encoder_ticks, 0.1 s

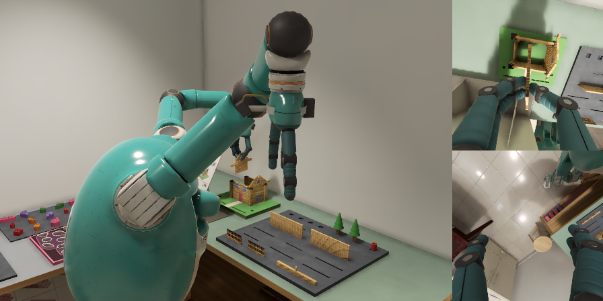R joints 143 16 84 86 49 115 3, 306 -437 525, 0 0 -100, 0 100 0, 126, tips 0 -75 146, 12 74 147, -12 74 147. L joints 105 121 -105 84 -74 86 -62, 280 666 220, -1 0 -100, 72 -70 -1, 0, tips 0 9 145, 12 -8 146, -12 -8 146. Torso joints 473. Base. Camera 201 -1184 789, 1 96 -28, 100 -1 0
3677,2231,3002,3024,2601,3357,2086,126,0,-75,146,12,74,147,-12,74,147,3243,3421,858,3004,1209,3024,1339,0,0,9,145,12,-8,146,-12,-8,146,473,0,0,2048

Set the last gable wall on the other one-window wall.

3677,2231,3002,3024,2600,3357,2086,126,0,-75,146,12,74,147,-12,74,147,3205,3371,814,2862,1253,2984,1156,0,0,-2,140,12,0,142,-12,1,143,473,0,0,2048
